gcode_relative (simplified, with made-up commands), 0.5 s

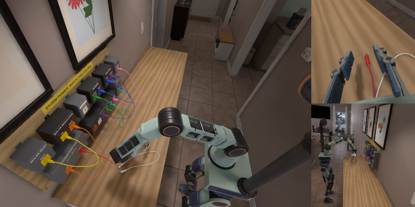R 487 -51 77, -26 -75 -61, -94 33 0, 50. Base. Camera 342 470 992, 12 -69 -71, -97 -24 7

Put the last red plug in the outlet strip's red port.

G91 G1 X-3.0 Y-4.8 Z-34.1 A-0.1 B0.4 C-0.1 S29.6
